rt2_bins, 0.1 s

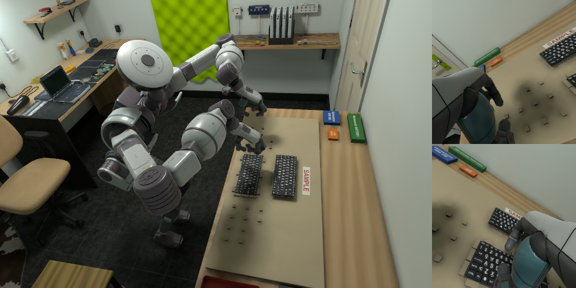R 629 -119 87, -5 1 -100, 99 -11 -5, 17, tips 24 32 134, 25 84 135, 8 54 93. L 614 117 120, 0 -1 -100, -100 -6 1, 17, tips 24 -32 134, 26 -84 136, 9 -54 93. Camera 779 -1048 964, -24 72 -65, 97 21 -11

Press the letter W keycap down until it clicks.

0 126 124 142 128 125 128 193 128 127 128 128 129 129 128 128 128 128 128 128 128 128 128 192 128 129 129 128 127 130 128 128 128
